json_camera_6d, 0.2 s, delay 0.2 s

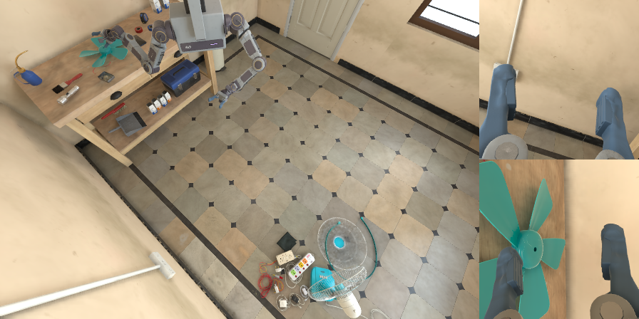R -951 -817 1266, -92 3 39, -36 -42 -83, 70. L -158 -365 1197, -55 69 -48, -82 -55 15, 72. Base. Camera 1884, 0 -41 -91
{"right": {"position": [-0.951, -0.817, 1.266], "rotation": [-0.138, 0.906, -0.401, -0.365, -0.423, -0.830], "gripper": 0.070}, "left": {"position": [-0.158, -0.365, 1.197], "rotation": [0.157, -0.477, -0.864, -0.821, -0.550, 0.155], "gripper": 0.072}, "base": [0.000, 0.000, 0.000]}

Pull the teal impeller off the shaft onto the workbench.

{"right": {"position": [-0.949, -0.817, 1.262], "rotation": [-0.138, 0.905, -0.402, -0.362, -0.424, -0.830], "gripper": 0.072}, "left": {"position": [-0.158, -0.365, 1.197], "rotation": [0.157, -0.477, -0.865, -0.821, -0.550, 0.155], "gripper": 0.072}, "base": [0.000, 0.000, 0.000]}
